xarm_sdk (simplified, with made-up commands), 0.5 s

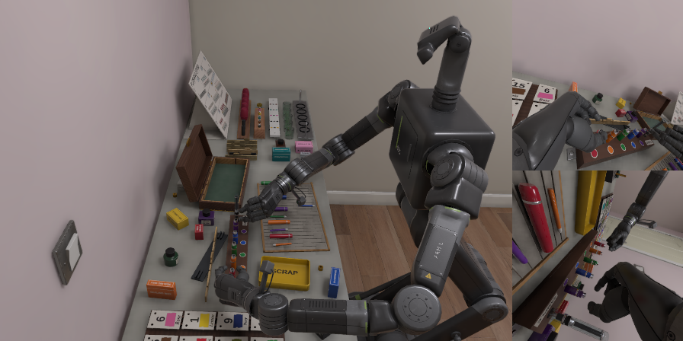R 537 26 105, 92 1 -40, -1 100 1, 12, tips 15 28 125, 15 66 125, 6 43 74, -10 40 66, -22 39 59. L 557 259 107, 1 -93 -37, -100 -1 -2, 12, tips 15 -28 125, 15 -66 125, 6 -43 74, -10 -41 66, -21 -39 60. Base. Camera 493 1087 980, 0 -83 -56, -100 -2 2
right.set_servo_cartesian([537.3, 26.2, 104.6, 178.4, 66.2, 179.1])
right.set_gripper_position(103)
right.move_thumb(14.9, 28.1, 124.6)
right.move_index(15.2, 66.0, 125.2)
right.move_middle(5.9, 43.5, 73.7)
right.move_ring(-10.0, 40.0, 65.8)
right.move_little(-21.6, 38.7, 59.5)
left.set_servo_cartesian([557.4, 259.5, 107.4, -176.8, -68.1, -92.6])
left.set_gripper_position(103)
left.move_thumb(14.7, -28.1, 124.5)
left.move_index(15.0, -65.9, 125.1)
left.move_middle(6.2, -43.4, 74.2)
left.move_ring(-9.9, -40.6, 66.0)
left.move_little(-21.4, -39.1, 59.9)
base.move(0.0, 0.0, 0.0)

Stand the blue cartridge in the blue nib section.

right.set_servo_cartesian([520.2, 25.9, 114.4, 178.4, 66.2, 179.0])
right.set_gripper_position(104)
right.move_thumb(15.0, 28.2, 124.6)
right.move_index(15.0, 65.7, 125.1)
right.move_middle(5.9, 43.5, 74.4)
right.move_ring(-10.0, 39.9, 65.7)
right.move_little(-20.9, 38.8, 59.4)
left.set_servo_cartesian([557.4, 259.5, 107.2, -176.9, -68.1, -92.5])
left.set_gripper_position(100)
left.move_thumb(14.5, -28.2, 124.5)
left.move_index(14.8, -65.8, 125.0)
left.move_middle(6.6, -43.6, 74.7)
left.move_ring(-9.9, -40.6, 66.1)
left.move_little(-20.7, -38.9, 59.1)
base.move(-0.1, 0.0, 0.0)
